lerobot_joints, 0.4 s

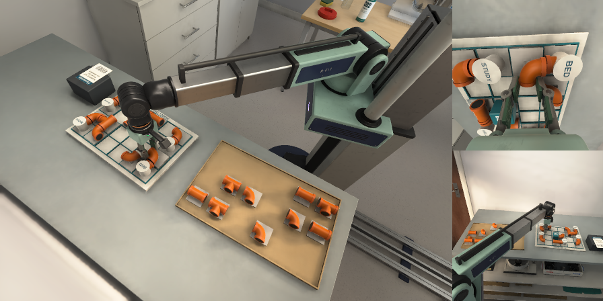R joints -38 90 154 154 0 -89 -123, 657 472 48, 0 0 -100, 33 94 0, 30. Torso joints 610. Base. Camera 361 837 711, 6 -56 -83, -96 -25 10
{"j1.pos": -37.9, "j2.pos": 89.7, "j3.pos": 153.8, "j4.pos": 154.0, "j5.pos": 0.0, "j6.pos": -89.4, "j7.pos": -122.6, "grip.pos": 31, "t1.pos": 610.3, "forward.pos": 0.0, "left.pos": 0.0, "turn_left.pos": 0.0}

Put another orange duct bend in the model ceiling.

{"j1.pos": -37.9, "j2.pos": 89.1, "j3.pos": 153.9, "j4.pos": 154.1, "j5.pos": 0.0, "j6.pos": -88.8, "j7.pos": -122.6, "grip.pos": 19, "t1.pos": 610.2, "forward.pos": -0.2, "left.pos": 0.0, "turn_left.pos": 0.0}
